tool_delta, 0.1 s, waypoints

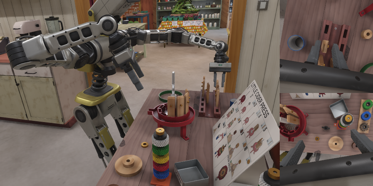R -16 268 708, 43 91 -1, -3 0 -100, 110. L 407 477 1115, -12 91 -40, -96 0 27, 28. Base. Camera 1394, -2 41 91, 100 6 0

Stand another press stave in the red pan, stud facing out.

R500500500500500500500 L487500529 B500500500
